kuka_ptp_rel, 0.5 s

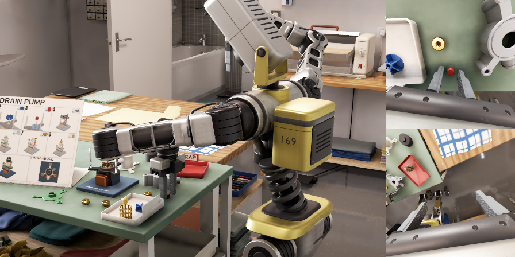R joints 145 62 -113 95 -63 115 -147, 370 -350 359, 0 0 -100, 0 -100 0, 110. L joints 77 34 -95 119 -105 85 82, 340 92 19, 0 1 -100, -7 -100 -1, 31. Torso joints 445. Base. Camera -721 1378 704, 58 -77 -27, -80 -60 0

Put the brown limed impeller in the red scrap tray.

R: PTP_REL {A1 -0.03, A2 -0.06, A3 -0.01, A4 -0.06, A5 0.00, A6 -0.02, A7 -0.01}
L: PTP_REL {A1 7.08, A2 0.91, A3 6.79, A4 -0.88, A5 10.24, A6 6.20, A7 -5.31}
L: GRIP(57.6)
